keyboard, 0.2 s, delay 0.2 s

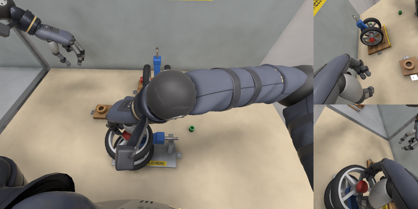R -80 349 168, 0 100 0, -89 0 45, 40, tips 15 19 125, 24 74 125, 6 74 125, -10 40 66, -22 39 59. L -323 328 457, 0 100 0, -95 0 -30, 24, tips 15 -27 124, 24 -66 125, 6 -67 126, -10 -40 66, -21 -39 60. Base. Camera 531, 0 80 60, 100 0 0

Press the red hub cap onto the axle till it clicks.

R> x2 thumb 0 3 0 index 0 -3 0 middle 0 -3 0
